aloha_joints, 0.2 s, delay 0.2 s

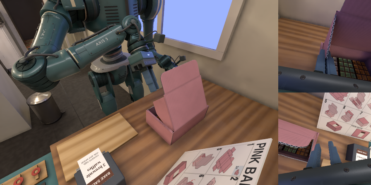R joints 58 37 -68 129 32 -102 46, 447 -125 258, 61 -5 -79, 37 -87 33, 20. L joints -13 11 -24 117 -30 -39 36, 459 131 132, 93 -7 -37, -8 -100 -1, 2. Torso joints 483. Base. Camera 694 -396 514, -62 51 -60, 65 76 -3
[-0.224, 0.190, -0.420, 2.034, -0.515, -0.677, 0.622, 0.02, 1.013, 0.653, -1.196, 2.251, 0.564, -1.773, 0.796, 0.18, 0.483, 0.000, 0.000, 0.000]

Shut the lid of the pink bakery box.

[-0.221, 0.188, -0.422, 2.028, -0.517, -0.686, 0.618, 0.00, 1.198, 0.654, -1.224, 2.078, 0.794, -1.694, 0.225, 0.18, 0.483, 0.000, 0.000, 0.000]
